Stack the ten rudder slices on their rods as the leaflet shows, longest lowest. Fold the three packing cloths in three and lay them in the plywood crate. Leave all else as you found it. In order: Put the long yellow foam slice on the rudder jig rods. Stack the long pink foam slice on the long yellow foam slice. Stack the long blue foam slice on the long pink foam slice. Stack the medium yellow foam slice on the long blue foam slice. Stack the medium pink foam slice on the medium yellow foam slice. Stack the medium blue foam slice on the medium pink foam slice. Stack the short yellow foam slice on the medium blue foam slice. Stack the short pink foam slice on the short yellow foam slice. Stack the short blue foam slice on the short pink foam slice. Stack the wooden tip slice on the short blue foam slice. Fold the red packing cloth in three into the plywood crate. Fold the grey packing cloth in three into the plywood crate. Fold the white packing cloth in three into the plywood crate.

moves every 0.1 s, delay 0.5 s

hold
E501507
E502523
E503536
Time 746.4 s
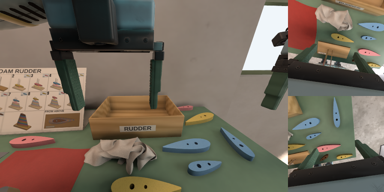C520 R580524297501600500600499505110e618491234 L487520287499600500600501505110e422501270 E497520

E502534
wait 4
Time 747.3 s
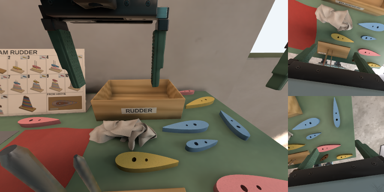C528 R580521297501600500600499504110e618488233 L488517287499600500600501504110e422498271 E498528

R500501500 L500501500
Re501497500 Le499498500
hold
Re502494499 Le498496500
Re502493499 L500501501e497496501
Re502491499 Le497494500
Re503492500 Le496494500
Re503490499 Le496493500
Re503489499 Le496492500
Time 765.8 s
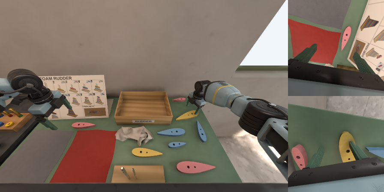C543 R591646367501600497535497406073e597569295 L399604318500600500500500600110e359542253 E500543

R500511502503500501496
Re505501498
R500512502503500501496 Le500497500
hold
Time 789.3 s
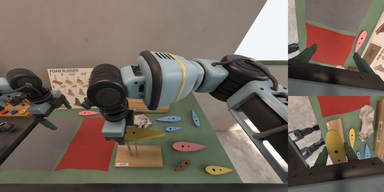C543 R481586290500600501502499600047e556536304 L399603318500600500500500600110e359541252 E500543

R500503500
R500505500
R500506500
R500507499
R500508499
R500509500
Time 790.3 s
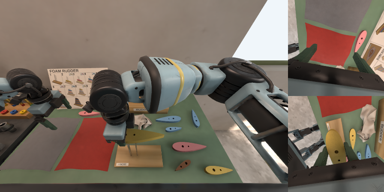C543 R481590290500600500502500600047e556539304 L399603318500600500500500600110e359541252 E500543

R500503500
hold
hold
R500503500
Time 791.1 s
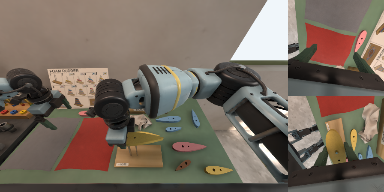C543 R481594290500600500502500600047e556541304 L399603318500600500500500600110e359541252 E500543

R500518500e500507501
R500518500e500506501
R500515500
R500511500
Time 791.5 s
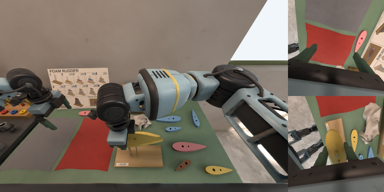C543 R481599290500600500502500600047e556544305 L399603318500600500500500600110e359541252 E500543

R500507499
R500504500
R500501500
hold
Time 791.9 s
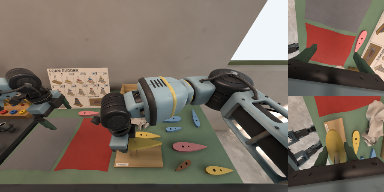C543 R481606290500600501502499600047e556546305 L399603318500600500500500600110e359541252 E500543

hold
R501500500500500500528
hold
R500500500
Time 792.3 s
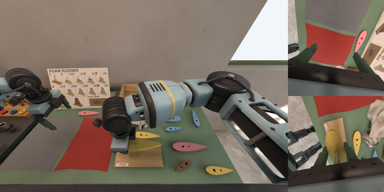C543 R481608290500600501502499600047e556548305 L399603318500600500500500600110e359541252 E500543

hold
hold
hold
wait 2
R505494500
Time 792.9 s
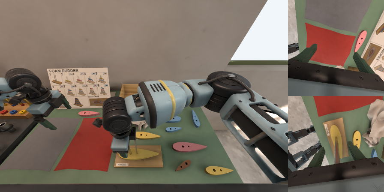C543 R481608290500600501502499600075e556548305 L399603318500600500500500600110e359541252 E500543

R511487500
R521480501
R530478501
R539485502
R546495502
R549501502e550499491
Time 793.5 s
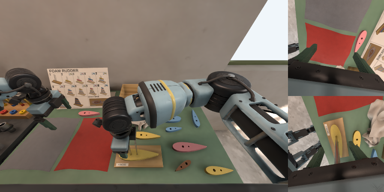C543 R482606290500600501502499600075e559546305 L399603318500600500500500600110e359541252 E500543

R548505503e550500488
R546511505
R544518505
R541523507500499500500
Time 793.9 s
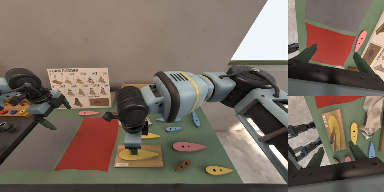C543 R496599290500600501502499600075e575543304 L399603318500600500500500600110e359541252 E500543

R538528508
R536531508
R535532508
R535532508500499500500
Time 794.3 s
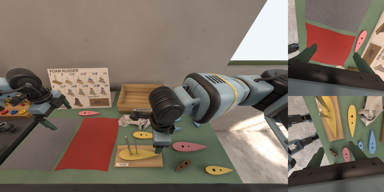C543 R517603292499600501502499600075e596546298 L399603318500600500500500600110e359541252 E500543

R534532508e526509478
R532530508
R528526507
R520518505
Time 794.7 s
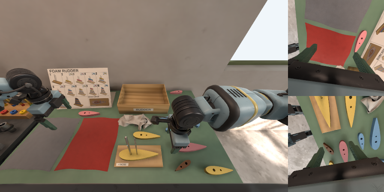C543 R533615296499600501501499600075e612553288 L399603318500600500500500600110e359541252 E500543

R513512504
R506506502
hold
hold
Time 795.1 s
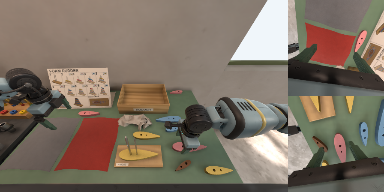C543 R548628299499600500500500600075e622557279 L399603318500600500500500600110e359541252 E500543

hold
hold
R500504500
R499509501
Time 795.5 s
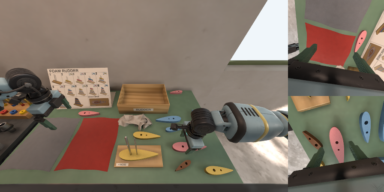C543 R553633300500600501500499600075e624558277 L399603318500600500500500600110e359541252 E500543

R498516502
R498521502500501500500
R499523501
R500522501
R500517500
R500511500
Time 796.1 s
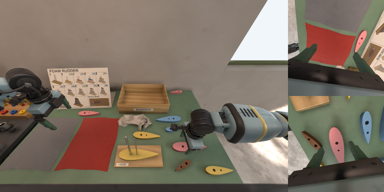C543 R552636300500600501500499600075e623560278 L399603318500600500500500600110e359541252 E500543

hold
hold
hold
R500500500500500500497
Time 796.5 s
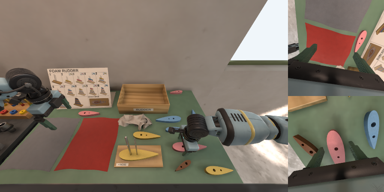C543 R552645301500600500501500600075e621565278 L399603318500600500500500600110e359541252 E500543

hold
R500500500500500500496
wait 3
R500500500500500500497
hold
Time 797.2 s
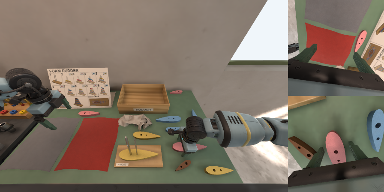C543 R552647301500600501501499600075e621565278 L399603318500600500500500600110e359541252 E500543

R500500500500500500497
hold
R500500500500500500497
hold
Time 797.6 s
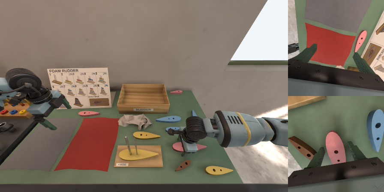C543 R552647301500600501501499600068e621565278 L399603318500600500500500600110e359541252 E500543

R500500500500500500497
hold
R500500500500500500497
hold
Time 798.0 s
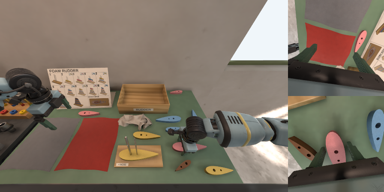C543 R552647301500600501501499600062e621565278 L399603318500600500500500600110e359541252 E500543

R500500500500500500497
hold
R500500500500500500497
hold
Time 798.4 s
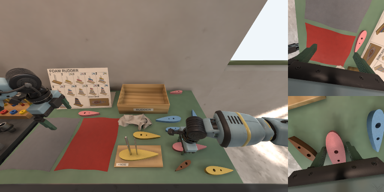C543 R552647301500600501501499600056e621565278 L399603318500600500500500600110e359541252 E500543

R500500500500500500497
hold
R500500500500500500497
hold
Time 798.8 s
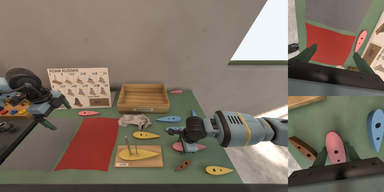C543 R552647301500600501501499600050e621565278 L399603318500600500500500600110e359541252 E500543

hold
hold
R500492500500500500497
R500483500500500500496e502489500
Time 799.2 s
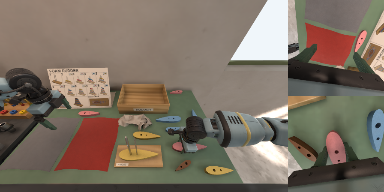C543 R552647301500600501501499600046e621565278 L399603318500600500500500600110e359541252 E500543

R498470500e503483501
R497471499
R498485499
hold
hold
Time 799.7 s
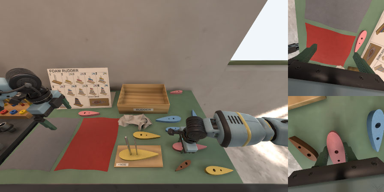C543 R552645301500600501501499600042e621563278 L399603318500600500500500600110e359540252 E500543

R497493499500500500503
R492484498
R486473497
R482466496
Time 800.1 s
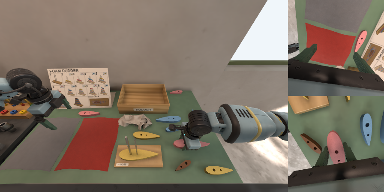C543 R551636301500600501501499600041e622560278 L399603318500600500500500600110e359541252 E500543

R479460495
R478457494
R478456494499499499500e481476517
R477456495e480474517
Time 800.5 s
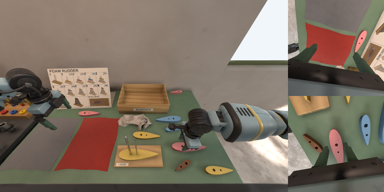C543 R549631300500600501501499600044e621558280 L399603318500600500500500600110e359541252 E500543

R476456495e480475515
R476457495e478476514
R473460495e475475514
R468464494
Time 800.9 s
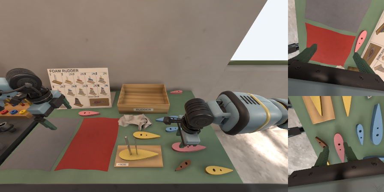C543 R540614298500600501501499600044e614550286 L399603318500600500500500600110e359541252 E500543

R461472494
R455481494
R452489495
R451496495
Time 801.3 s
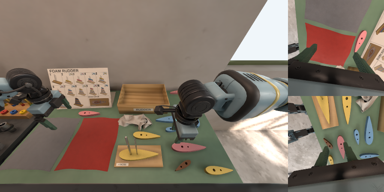C543 R529595296500600500500500600044e604539293 L399603318500600500500500600110e359541252 E500543

R450500495e449494510
R451501495
R455502496
R460502496
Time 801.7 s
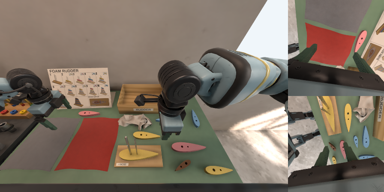C543 R512584293500600500500500600044e586532300 L399603318500600500500500600110e359541252 E500543

R474506497
R488509499
R497507500
hold
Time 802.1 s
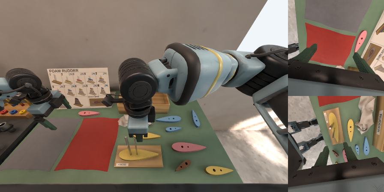C543 R491583291500600500500500600044e564530303 L399603318500600500500500600110e359540252 E500543

hold
hold
R508500501500500500526
R518501502
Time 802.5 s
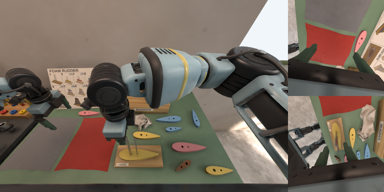C543 R481586290500600500500500600044e557532303 L399603318500600500500500600110e359541252 E500543

R530501503
R540502504e540499498
R547503504
R549504504
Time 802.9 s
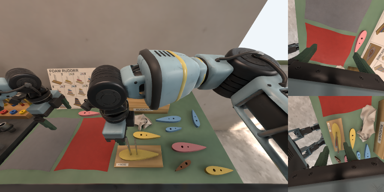C543 R481586290500600500500500600044e558532303 L399603318500600500500500600110e359541252 E500543

R550508505
R548513506
R545521506
R542527505e541515483
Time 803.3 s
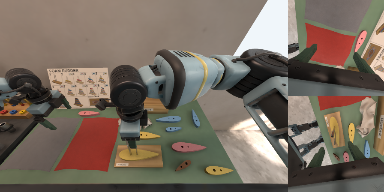C543 R495587291500600500500500600070e574533303 L399603318500600500500500600110e359540252 E500543

R537533506
R532537506
R530540506
R530539506500501500500
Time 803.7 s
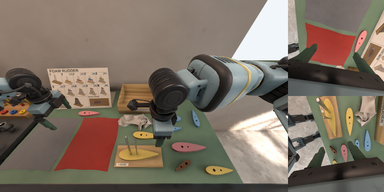C543 R516591294499600500500500600070e596538297 L399603318500600500500500600110e359541252 E500543

R530540506 L500500500
R529540506e522516481
R527537506e519514482
R523532505e516513484
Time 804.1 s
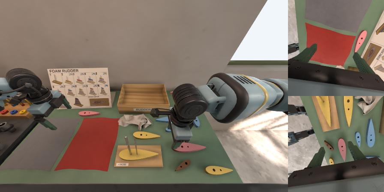C543 R532606296500600500500500600070e610547290 L399603318500600500500500600110e359541252 E500543

R517524504e510508489
R511515502
R505507501
R502503500
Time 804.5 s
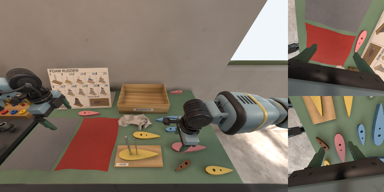C543 R545624299500600500501500600070e619555282 L399603318500600500500500600110e359541252 E500543

hold
hold
R499504501
R499509501500501500500
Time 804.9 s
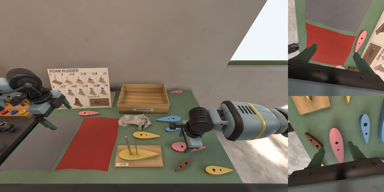C543 R552633300500600500501500600070e622558279 L399603318500600500500500600110e359541252 E500543

R499516500
R499521501500501500500
R500523501
R500521500
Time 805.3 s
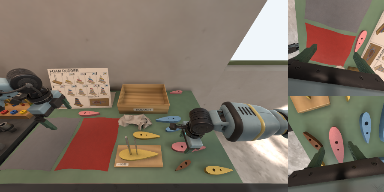C543 R552634301500600500501500600070e622558279 L399603318500600500500500600110e359541252 E500543

R500516500
R499510500
R500505500
hold
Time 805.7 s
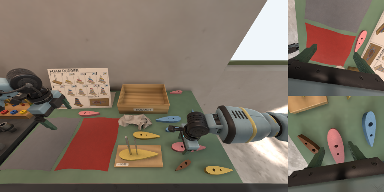C543 R551642301500600500502500600070e621562279 L399603318500600500500500600110e359541252 E500543

R500500500
hold
R500500500500501501473
R500500500
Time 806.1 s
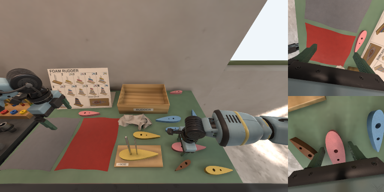C543 R551647301500600500502500600070e620565279 L399603318500600500500500600110e359541252 E500543

R500500500500500500500
hold
hold
hold
hold
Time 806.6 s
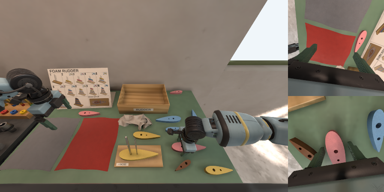C543 R551647301500600500503500600055e620565279 L399603318500600500500500600110e359541252 E500543

R500492500
R500483500
R498470500e504483501
R495461499e502479503
R489456497e497479507
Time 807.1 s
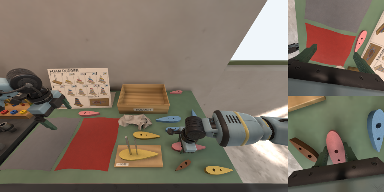C543 R551647301500600500503500600044e620565279 L399603318500600500500500600110e359541252 E500543

R482456495
R478456495500499499500
R477456495
R477457494
